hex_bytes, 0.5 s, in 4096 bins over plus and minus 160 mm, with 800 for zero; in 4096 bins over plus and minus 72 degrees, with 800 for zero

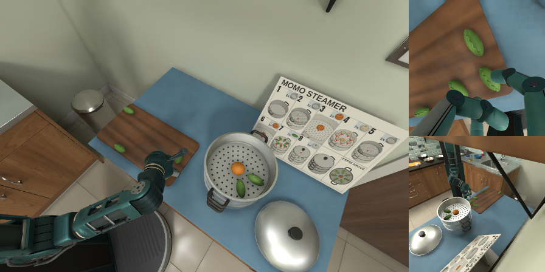R -137 659 245, 0 93 37, -1 37 -93, 45, tips 0 30 107, 27 16 152, -27 16 152. Base. Camera 739, 1 87 49, 100 -1 0

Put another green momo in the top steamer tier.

801820855800800800B10800800800800800800800800800800800800
